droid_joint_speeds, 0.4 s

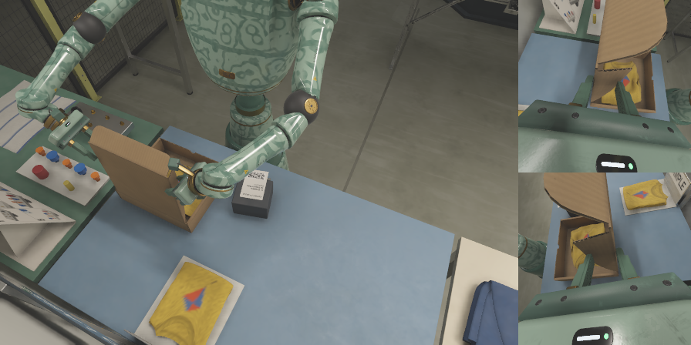R joints 58 34 -57 48 140 -95 -67, 547 -226 250, -1 76 -65, 100 5 4, 41. L joints 55 17 -48 53 118 -87 -54, 554 55 252, -2 -76 -65, -100 7 -5, 40. Torso joints 516. Base. Camera 900 502 1060, -49 -26 -83, -43 90 -3

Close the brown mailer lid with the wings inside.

[-0.29, 0.20, 0.16, 0.46, -0.06, 0.16, -0.42, 0.63, -0.28, 0.16, 0.10, 0.45, -0.06, 0.10, -0.39, 0.63, 0.000, 0.000, 0.000, 0.000]
